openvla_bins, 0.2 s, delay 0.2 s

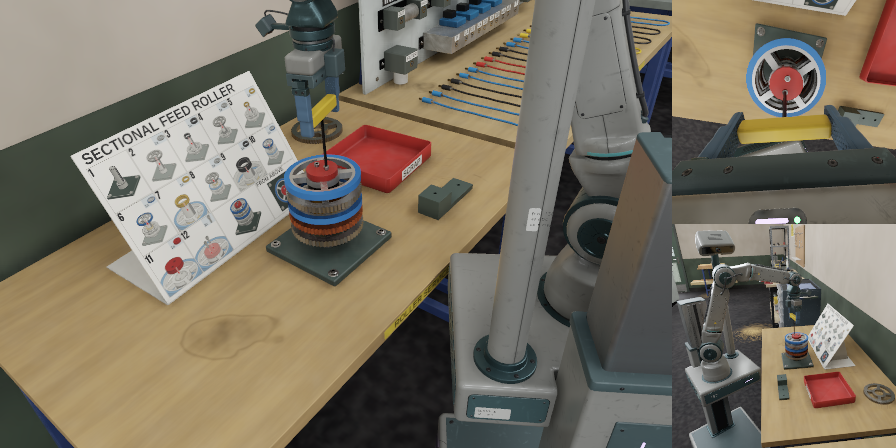R -26 -180 923, 7 81 59, 41 -56 72, 89. Base. Camera 682, -7 -80 -59

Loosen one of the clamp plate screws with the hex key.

129 128 128 121 60 79 184 128 128 128
